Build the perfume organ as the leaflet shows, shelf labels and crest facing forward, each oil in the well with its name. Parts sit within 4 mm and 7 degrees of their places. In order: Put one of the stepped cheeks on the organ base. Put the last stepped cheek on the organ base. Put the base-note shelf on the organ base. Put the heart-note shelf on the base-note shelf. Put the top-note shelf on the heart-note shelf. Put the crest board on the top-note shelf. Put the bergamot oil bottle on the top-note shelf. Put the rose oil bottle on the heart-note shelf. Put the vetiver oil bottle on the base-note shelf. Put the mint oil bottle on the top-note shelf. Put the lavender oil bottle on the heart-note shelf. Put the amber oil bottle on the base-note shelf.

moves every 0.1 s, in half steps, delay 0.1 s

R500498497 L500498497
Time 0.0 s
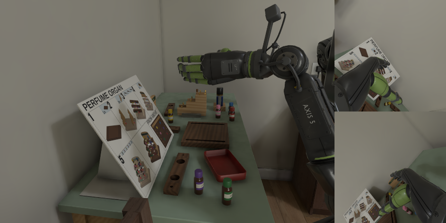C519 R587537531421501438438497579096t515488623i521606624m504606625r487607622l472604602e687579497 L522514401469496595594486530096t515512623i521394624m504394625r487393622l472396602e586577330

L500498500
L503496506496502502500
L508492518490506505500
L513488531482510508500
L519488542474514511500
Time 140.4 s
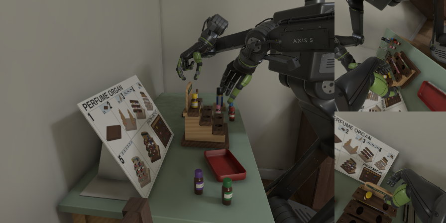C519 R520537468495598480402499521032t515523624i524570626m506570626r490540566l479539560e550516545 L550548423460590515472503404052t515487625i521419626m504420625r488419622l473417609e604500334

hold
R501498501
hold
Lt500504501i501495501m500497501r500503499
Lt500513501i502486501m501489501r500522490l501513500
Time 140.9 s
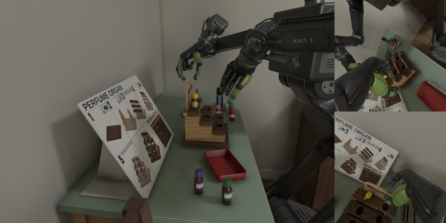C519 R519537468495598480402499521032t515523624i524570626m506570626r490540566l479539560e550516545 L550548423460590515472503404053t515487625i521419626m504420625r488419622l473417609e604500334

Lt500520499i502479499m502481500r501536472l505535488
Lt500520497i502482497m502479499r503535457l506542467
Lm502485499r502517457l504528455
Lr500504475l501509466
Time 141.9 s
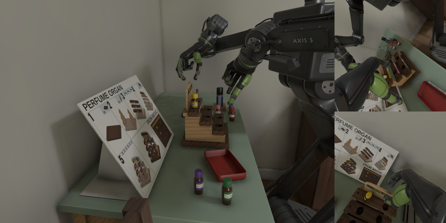C519 R519537468495598480402499521032t515523624i524570626m506570626r490540566l479539560e550516545 L550548423460590515472503404096t515512623i523399626m507394625r490460567l479462560e604500334

R502490510499498501500e502488513 L504502517t500482502i501509500m500512500
R501478520499494501500e504466528 L504508537503500500500
R499478543500486500500e516470550 L507514561506500497500i500510500m500511500
R496490567500478500500e536488576 L509518582507500495500t500490500i500509500m500512500
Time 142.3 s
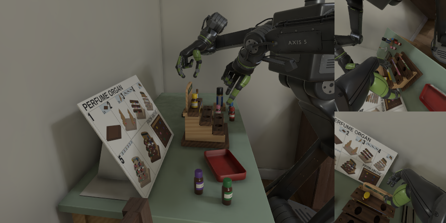C519 R519535471495598479402499518032t515523624i524570626m506570626r490540566l479539560e551513548 L550550428460590516472505404075t515496625i524408626m506405625r490460566l478461560e601501335

R495500582500472500500 L511522597507500495500t500488500i500510500m500512500
R495506591500468500500 L513524601507500495500t500488500i500509500m500512500e414512552
R496508586500468500500e571514588 L511522600507500498500i500510500m500511500e416514556
R498506579499472501500 L511522600507500498500t500498500i500504500m500505500e419522564
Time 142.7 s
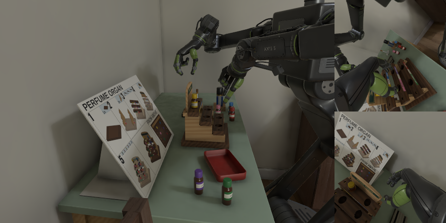C519 R518535489500598480400499496032t515523624i524570626m506570626r490540566l479539560e562512568 L552555449464591521472511405049t515483625i524419626m506419626r490460566l478461560e585503344

R498506567499476501500 L512522599507500498500t500502500
R497506554500480500500 L512524599506500497500t500496499i500503499m500503499r500500499l501500499
R497502535500488500500 L511524597506498497500t500500499i500502500m500501500l501500500
R501500514 L511524597506498500500t500495499i499505499m500503499l500500499
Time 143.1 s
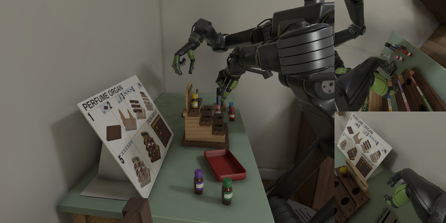C519 R517537502503598480402498480032t515523624i524570626m506570626r490540566l479539560e575512581 L555561472466591524472515405042t515481624i524424626m506424625r490460566l479461559e568509360

L511524597506500500500t500501500i500501500m500500501l500500501
L511524597t500495500i500503500m500502500l500500499
L511524597500498500500t500501500i500499500m500500501r500500501l500500501
L511524597500496500500
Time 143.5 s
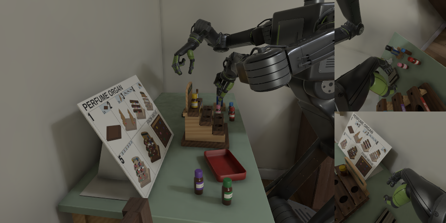C519 R517537503503598480402498479032t515523624i524570626m506570626r490540566l479539560e577512583 L558566494467591527473518405037t515478624i524427625m506426625r490460566l479461559e559521381

L509522590
L509520579m500500499
L507522558
L504524534501498501500
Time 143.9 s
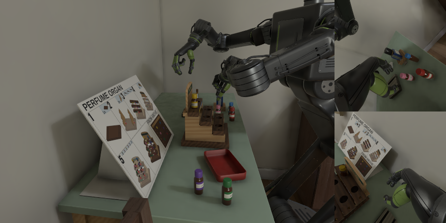C519 R517537504503598480402498479032t515523624i524570626m506570626r490540566l479539560e577512583 L560572513467591526474518405040t515480624i523425625m506426625r490460566l478461560e557530401

L503516514
L503506503
L501500499
hold
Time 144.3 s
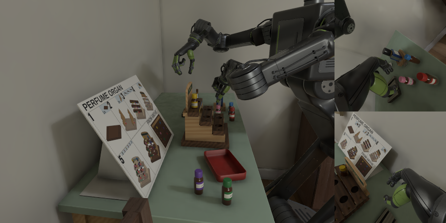C519 R517537503503598480402498479032t515523624i524570626m506570626r490540566l479539560e577512582 L560575516466590526475518405040t515481624i523425625m506426625r490460566l478461560e558533406

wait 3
R504498496
R504498493500498500500 L501498496
hold
hold
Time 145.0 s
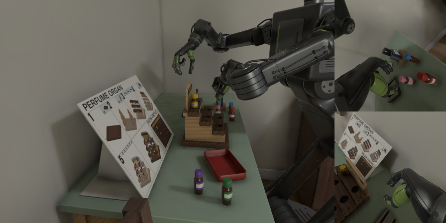C519 R518537503503598480402498478032t515523624i524570626m506570626r490540566l479539560e577512582 L560575516466590526475518405040t515481624i523425625m506426625r490460566l478461560e558533406

R501498499
hold
L503508500t500499500l501500499
L506532500501502499500t501495500i500503500m500502500r500499498
L506546500t500499500i500501500m500500501r500500499
